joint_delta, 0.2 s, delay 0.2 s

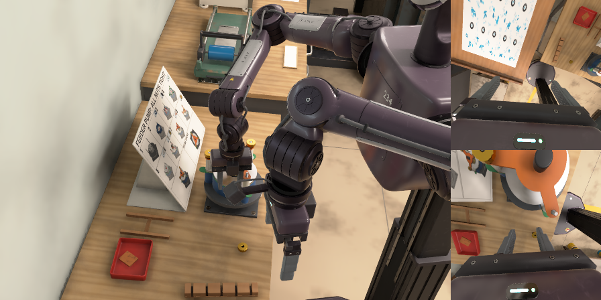R joints 73 50 -100 105 -71 -16 55, 408 -209 178, 0 0 -100, -100 2 0, 44. L joints 162 48 -143 112 -85 41 135, 415 298 541, 0 0 -100, 0 -100 0, 110. Torso joints 919. Base. Camera 611 836 1245, -13 -74 -66, -99 14 4

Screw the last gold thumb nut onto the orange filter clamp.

R495394420468568474110500 L500501500500500499500500 B500500500
